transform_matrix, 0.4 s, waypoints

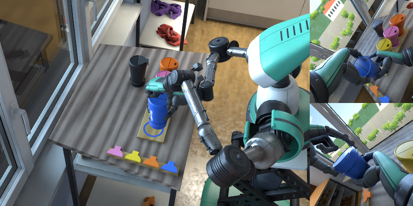R 481 109 191, 34 92 -19, 94 -34 -1, 59, tips 15 9 124, 24 83 125, 7 82 125, -10 42 57, -22 42 51. L 479 109 264, -1 0 -100, -85 53 0, 74, tips 16 -3 124, 24 -93 125, 6 -93 125, -10 -43 56, -22 -41 51. Base. Camera 312 1131 1333, 12 -68 -72, -97 -23 5
right matrix: 0.073 0.939 0.336 0.481 0.173 -0.344 0.923 0.109 0.982 -0.009 -0.187 0.191; gripper: 0.059; thumb: 0.015 0.009 0.124; index: 0.024 0.083 0.125; middle: 0.007 0.082 0.125; ring: -0.010 0.042 0.057; little: -0.022 0.042 0.051
left matrix: -0.533 -0.846 -0.006 0.479 -0.846 0.533 -0.005 0.109 0.007 0.002 -1.000 0.264; gripper: 0.074; thumb: 0.016 -0.003 0.124; index: 0.024 -0.093 0.125; middle: 0.006 -0.093 0.125; ring: -0.010 -0.043 0.056; little: -0.022 -0.041 0.051
base: 0.000 0.000 0.000

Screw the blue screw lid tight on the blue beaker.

right matrix: 0.070 0.940 0.335 0.481 0.171 -0.342 0.924 0.109 0.983 -0.007 -0.184 0.191; gripper: 0.044; thumb: 0.019 0.060 0.108; index: 0.022 0.058 0.120; middle: 0.006 0.056 0.117; ring: -0.010 0.042 0.056
left matrix: -0.970 -0.243 -0.010 0.481 -0.243 0.970 -0.011 0.110 0.013 -0.008 -1.000 0.264; gripper: 0.060; thumb: 0.017 -0.055 0.112; index: 0.021 -0.065 0.124; middle: 0.007 -0.066 0.121; ring: -0.011 -0.044 0.055
